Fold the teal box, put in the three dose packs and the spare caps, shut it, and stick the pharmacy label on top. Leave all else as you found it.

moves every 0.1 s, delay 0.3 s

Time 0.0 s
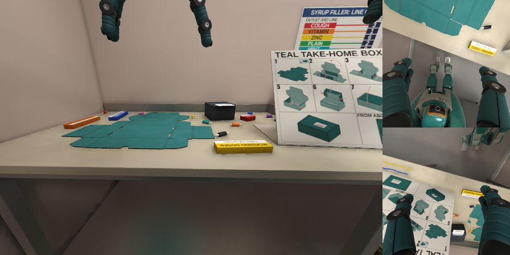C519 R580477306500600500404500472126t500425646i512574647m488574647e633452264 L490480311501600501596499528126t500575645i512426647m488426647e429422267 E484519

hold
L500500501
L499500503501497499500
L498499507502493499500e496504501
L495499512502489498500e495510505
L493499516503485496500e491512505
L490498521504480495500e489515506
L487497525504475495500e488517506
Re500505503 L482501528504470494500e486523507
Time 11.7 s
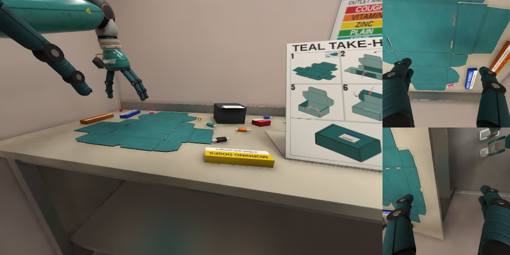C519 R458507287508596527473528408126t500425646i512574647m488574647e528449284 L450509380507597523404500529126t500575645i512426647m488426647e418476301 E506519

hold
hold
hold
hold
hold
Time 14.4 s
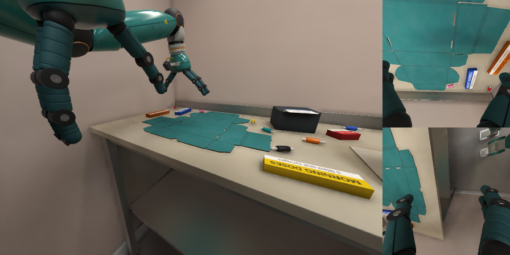C519 R476507296515596524448528419126t500425646i512573647m488573647e543449274 L494509388513597520416500555126t500602626i512398629m488398629e441476321 E522519

Rt500507500i500489500m500489500 L498542502498500502500
Rt500506500i500489500m500489500 L499540501499500501500
Rt500506500i500488500m500488500 L500532500
Rt500507500i500489497m500489497 L500522500
Rt500507500i500489492m500489492 L500511500
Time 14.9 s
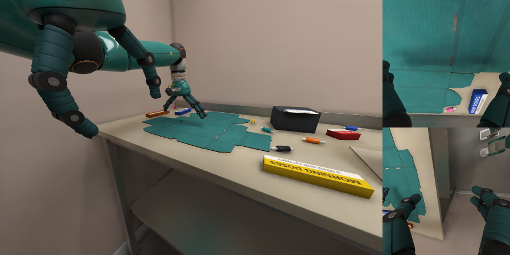C519 R476507296515596524448528419096t500441646i512555647m488555647e542450274 L493534389509599514416500554126t500602626i512398629m488398629e446483320 E522519

Rt500508500i500487486m500487486
Rt500509497i500489487m500489487
Rt500509493i500496493m500496493
Rt500509490i500497497m500497497
Rt500512487
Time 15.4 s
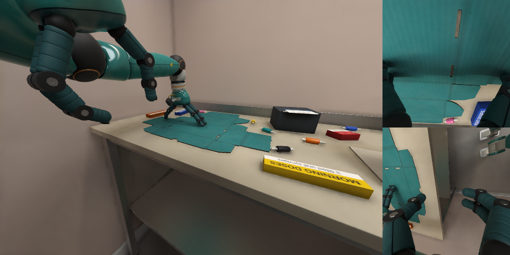C519 R476507296515596524448528419065t500452646i512534636m488534636e543450275 L493541390510599513416502554126t500603625i512397628m488398629e447487319 E522519

Rt500509496 Lt500499501
Rt500507501i500493498m500493498 Li500502502
R499512500502500499500t500497501i500500499m500500499 L495506495500501502500
R497532498504500497500t500499495i500501500m500501500 L486507488500503502500t500498501
R495544496505499496500t500500495i500502500m500502500 L479507482501503502500
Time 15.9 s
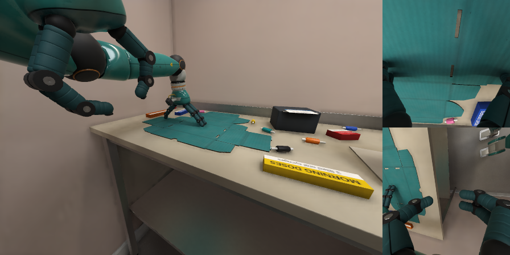C519 R476507296515596524448528419045t500468633i512530631m488530631e543450275 L493540390510599513416502554126t500603625i512397628m488398629e447487319 E522519

R494547496506499496500t500504498i500496499m500496499 L476507480501503501500i500505504
R496534497t500499500i500501501m500501501 L476508479500503501500
R499515499502500499500t500503498i500499500m500499500 L477508479i500507505
Rt500499499i500503501m500503501 L479508478
L479508477i500507505e471511489
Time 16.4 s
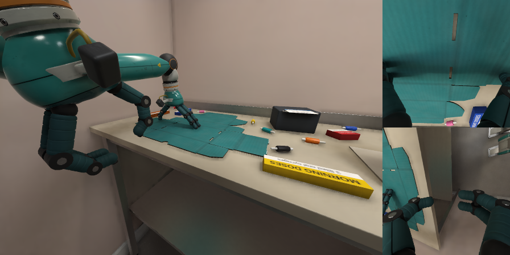C519 R475524295519593530451536421042t500469630i512528630m488528630e538458275 L486541383510599514418501557126t500602626i512394626m488398628e433491318 E522519

L479509476500500502500
L479509476500499503500
L480509476500499503500
L480509476500499503500
L480509476500499503500
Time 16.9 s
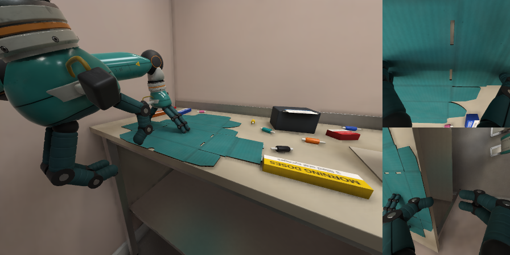C519 R474528294520593532451538421044t500469630i512530631m488530631e537460275 L475540371511598513418502557126t500602626i512398628m488398629e417495313 E522519

L480509475500499502500t500500501
L480509475500499502500
L480509476500499503500t500500501
L484509481t500499501
L491509490t500498501
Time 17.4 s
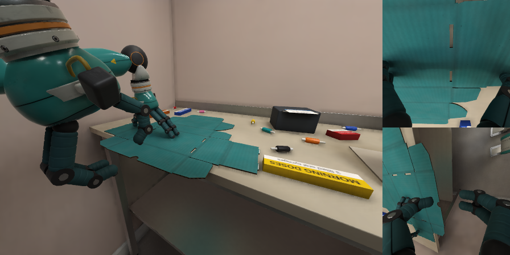C519 R474528294520593532451538421044t500469630i512530631m488530631e537460275 L466540359511599513416502554126t500603625i512398629m488398629e403496307 E522519

hold
Li500504503
Lt500498501
hold
hold
R499501501
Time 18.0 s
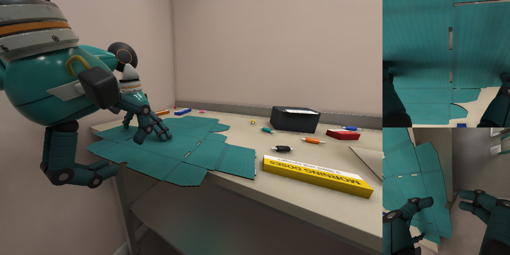C519 R474528294520593532451538421044t500469630i512530631m488530631e537459275 L462541354510599513415502553126t500602625i512397628m488398629e396495303 E522519

Lt500499501
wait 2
L497508495500503502500i500506504
L496508494500506502500
L495509494501507502500
L495509494501507502500
L495509494500508502500
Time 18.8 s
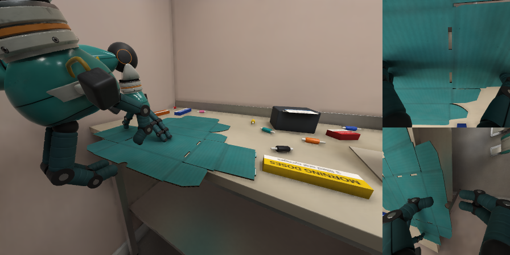C519 R474528294520593532451538421044t500469630i512530631m488530631e536460275 L462541354510599513416502554126t500602625i512397628m488398629e396495303 E522519

L495509494500508503500
Li500504503
L497509497
L497509498501503502500t500498502
Li500504503
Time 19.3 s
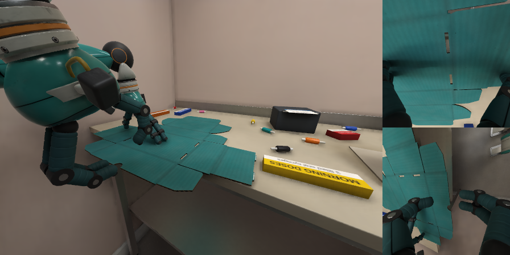C519 R474528294520593532451538421044t500469630i512530631m488530631e536460275 L460540352512599512421502561126t500602625i512399629m488398629e393494301 E522519

hold
L498507498
L498498498i500504503
L500490500501500502500
L506488508501491502500
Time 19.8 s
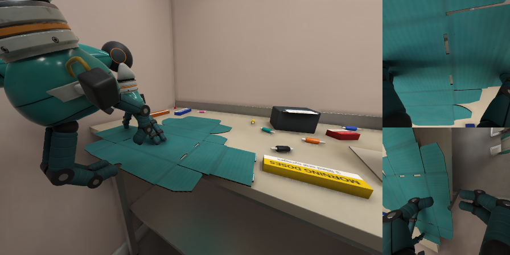C519 R474528294520593532451538421044t500469630i512530631m488530631e536460275 L460541352512599512422502563126t500602625i512398629m488398629e393494301 E522519

L511493515501483501500t500501499i500499499
L512502517501482501500i500497498
L510508514500485501500
L506513508500491500500i500498498
L502516502
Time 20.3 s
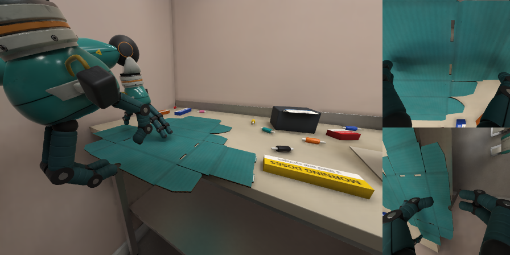C519 R474528294520593532451538421044t500469630i512530631m488530631e536459275 L463537355508599513413500550126t500601626i512401631m488398629e397493304 E522519

L499512497501502500500
L497510495500506501500
L496509493500508502500
L495509492500508503500
L495509492500508503500
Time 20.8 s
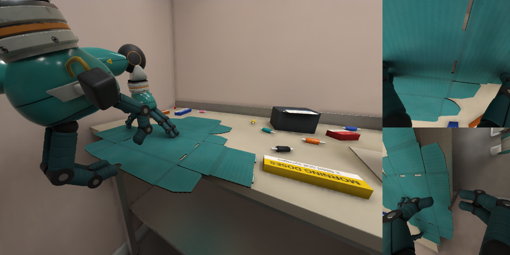C519 R474528294520593532451538422044t500469630i512530631m488530631e536460275 L465541358509599514409502541126t500603625i512398628m488398629e401496306 E522519

L495509492500508502500
L496508494500507502500
Li500501501
Lt500499501
hold
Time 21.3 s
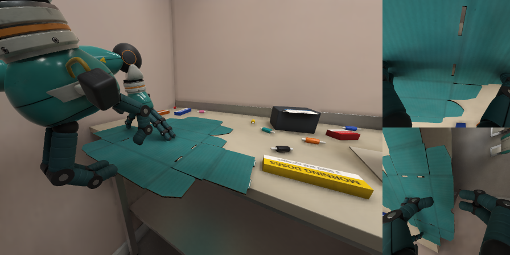C519 R474528294520593532451538421044t500469630i512530631m488530631e536460275 L464541356510599513414502551126t500603625i512397628m488398629e398495304 E522519

R501503501
R504519504 Lt500498501i500503502
R507535507500499500500
R508536510 Li500504503
R508527512e504512501
R509513514e505503501
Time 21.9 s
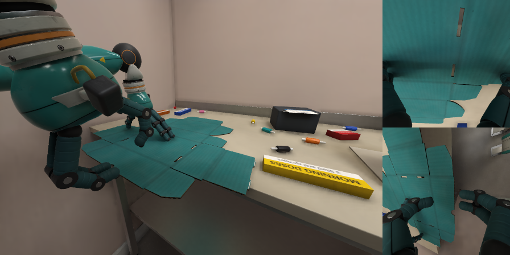C519 R475531295520593532451538422044t500469630i512530631m488530631e537461275 L464541355510599513415501552126t500602625i512396627m488398629e398495304 E522519

R509498516
R507484512501500499500 Li500505504
R504473508502500499500
R505471509502500499500
R508472514i500498499m500498499 Lt500499501
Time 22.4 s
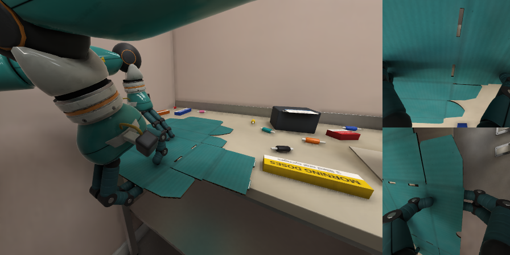C519 R480542301520593532452538421044t500469630i512530631m488530631e540467276 L463541355510599513415501552126t500602625i512396627m488398629e398495304 E522519

R512477520m500496499 Li500506505
R515483525498500501500i500495498m500495498 Li500507505
R518491530496501503500i500494498m500494498 Lt500499501
R518499531494501504500i500493498m500493498 Li500507505
R517507529493500504500i500493498m500493498 Li500507505
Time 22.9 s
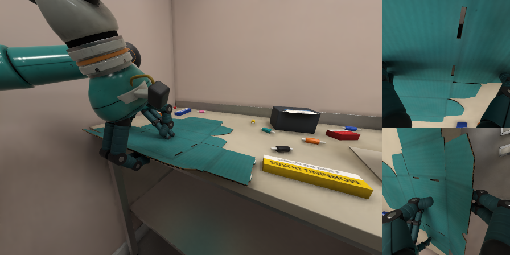C519 R483529307521592534453540422048t500469630i512534632m488534632e544459276 L464540356510599513415502552126t500602625i512396627m488398629e398495305 E522519

R517513527493500504500i500493498m500493498
R514517521494500504500 L498509498
R511518517494501504500m500494499
R507517512495501503500i500497500
R507517511497500502500m500496501
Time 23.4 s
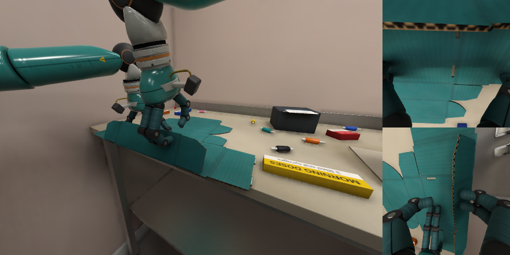C519 R490528320515596525451530418045t500469630i512530630m488531630e550462277 L464540355510599513415502552126t500602625i512398629m488398629e398495304 E522519

R506515509i500499503m500497502
Ri500500504
Ri500501505m500498504 Lt500498502
hold
R504509506502502498500t500498501i500506508m500503507 Li500504503
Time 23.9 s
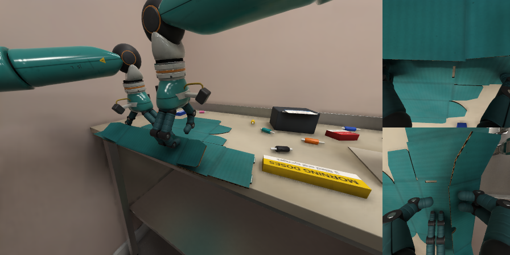C518 R493534325508598516450517415042t500469630i512527627m488528627e552467277 L464541356511599513415502552126t500603625i512398629m488398629e398495305 E522519

R499496499505502496500t500494507i500517520m500514519e497489500
R493482489508501494500t500484515i500522521m500518521 Lt500497502
R486476478506500495500i500517514m500516515
R483474473503501498500i500507503m500509506
R486472476500505502500i500500499m500503501
R491473482499510506500i500498498m500499498
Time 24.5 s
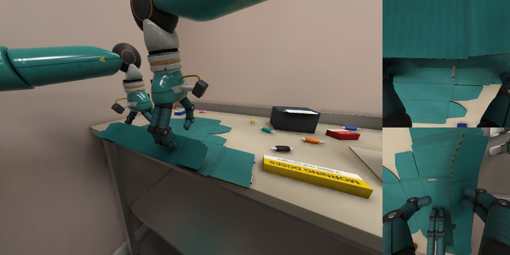C519 R492529322512597521449524417065t500461638i512544645m488542645e551462277 L464541355510599512415502552126t500603625i512398629m488398629e398495304 E522519

R497482487498516511500t500499500m500498497
R500493489498520514500
R501498489497522516500t500499500m500500498e524504499
R500499489497523516500m500500499e523507499
R501499489497523516500e524510498
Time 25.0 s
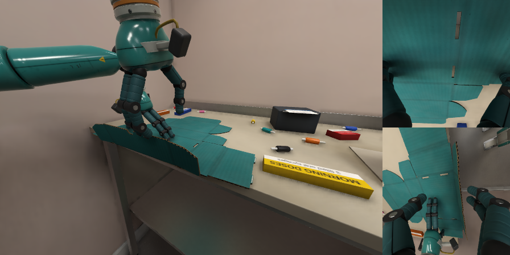C519 R486515311508597521436522426079t500452645i512548647m488548648e553455276 L464541355510599513415502552126t500602625i512398628m488398629e398495304 E522519

R501500489498523516500
R501499490498523516500
R500500489497523516500
R501500489497523516500
R501500489498523515500
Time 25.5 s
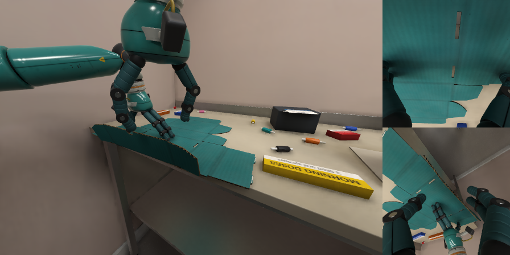C519 R486514304487597519408496460080t500451645i512548647m488548647e566460275 L464541355510599513415502552126t500602625i512398628m488398629e398495304 E522519

R501501489498523516500
R500501489498523516500
R501503489498522516500
R502507489499521516500 Lt500498502
R503518492501518516500
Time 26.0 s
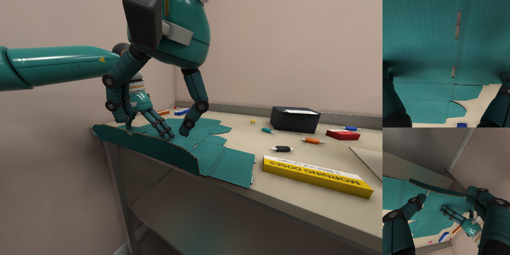C519 R486514298470592524405470498080t500451645i512548647m488548647e579467272 L463541355510599513415502552126t500602625i512398628m488398629e398495304 E522519

R505529495504514514500
R507534501507507510500
R509530508507501507500
R511516517504499504500
R512500524e511493496
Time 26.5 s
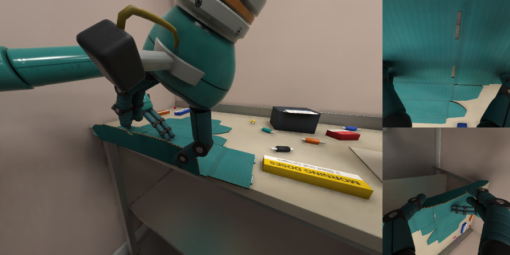C519 R487520293454579540426441533080t500451645i512548647m488548647e588483266 L464541355510599513415502552126t500602625i512398628m488398629e398495304 E522519

R507493528498500501500
R502495529494500501500
R495496530490501498500
R488497529488501494500 Lt500497503
R482498526486501490500
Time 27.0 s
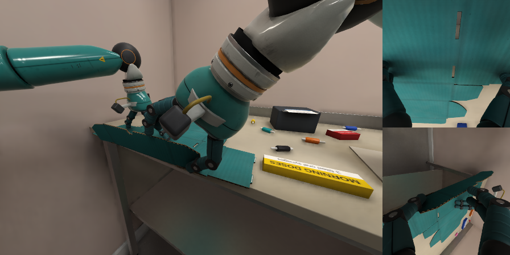C519 R492526302449573545431434530080t500451645i512548647m488548647e595488261 L464540355510599513415502552126t500602625i512398628m488398629e398495304 E522519

R477500521486501488500
R474502516488501487500
R472504511489501487500t500503501
R471507505491501488500t500504501 Li500504503
R473509501494500490500
